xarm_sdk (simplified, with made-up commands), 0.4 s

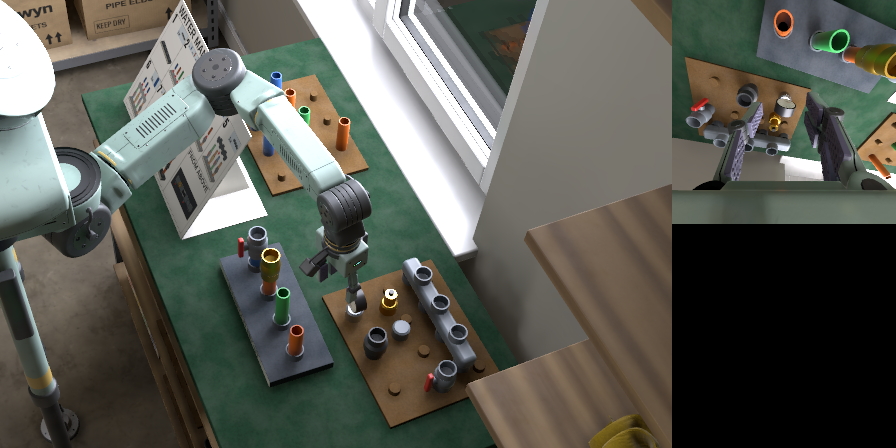R 649 -230 926, 8 4 -100, -27 96 2, 55. Base. Camera 121 -1113 2431, 30 53 -79, 91 -40 8
arm.set_servo_cartesian([649.4, -229.7, 926.0, 179.0, 5.0, -164.2])
arm.set_gripper_position(387)
base.move(0.0, 0.0, 0.0)

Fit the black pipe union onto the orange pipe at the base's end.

arm.set_servo_cartesian([676.2, -261.1, 909.0, 179.8, 1.1, -176.8])
base.move(-0.2, 0.2, 0.0)
